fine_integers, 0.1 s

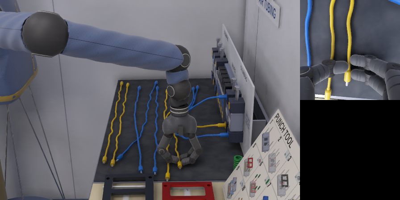R 797 -460 8, 1 -4 -100, 100 7 1, 3, tips 0 -15 160, 15 9 161, -15 12 160. Base. Camera 774 -1792 821, -5 91 -40, 100 4 -3
79681,-46022,850,21145,22778,-345,292,0,-1471,15985,1517,903,16080,-1517,1237,16042,0,0,0

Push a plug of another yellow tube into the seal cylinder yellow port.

79729,-45983,2472,21141,22775,-339,156,0,-1581,15831,1517,357,16056,-1517,1195,15943,1,-2,-1
